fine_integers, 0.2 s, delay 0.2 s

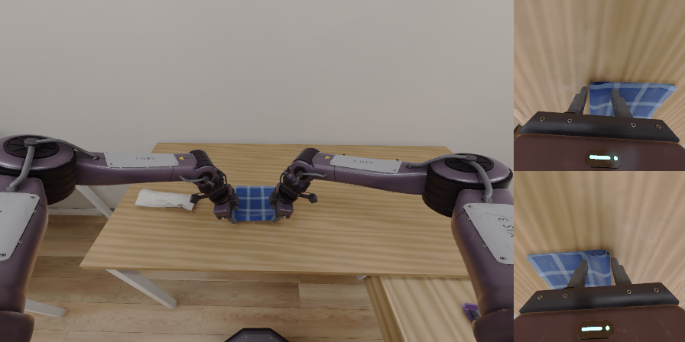R 536 -65 849, 7 26 -96, -100 1 -7, 43. L 532 84 848, 6 -26 -96, 100 -1 6, 44. Base. Head 0 45. Camera 139 0 1477, 70 0 -71, 0 -100 0
53559,-6531,84923,-20498,20543,1969,4309,53156,8394,84824,20760,20346,-2060,4413,0,0,0,-17,7859

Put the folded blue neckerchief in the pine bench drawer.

53533,-6592,83697,-20470,20543,1923,4309,53140,8354,83636,20749,20330,-2054,4413,3,-8,-1,-6,7856
